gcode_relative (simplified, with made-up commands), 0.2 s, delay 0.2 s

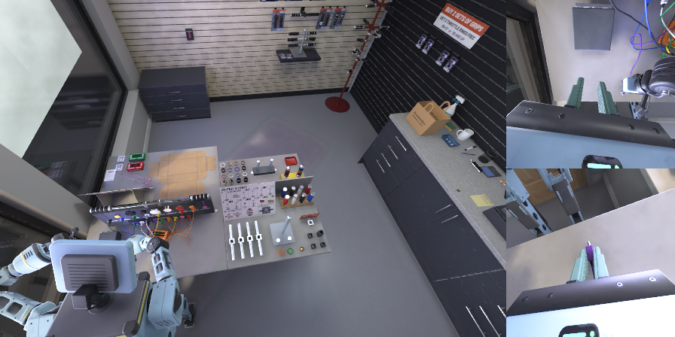R 286 146 26, -62 7 -78, 11 99 0, 12. L 413 318 246, 8 -2 -100, -19 -98 0, 26. Base. Camera -70 -601 1642, 56 -11 -82, -15 -99 3

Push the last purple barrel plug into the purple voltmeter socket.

T1 G91 G1 X21.9 Y-29.0 Z30.2 A0.2 B-0.2 C16.1 S0.0
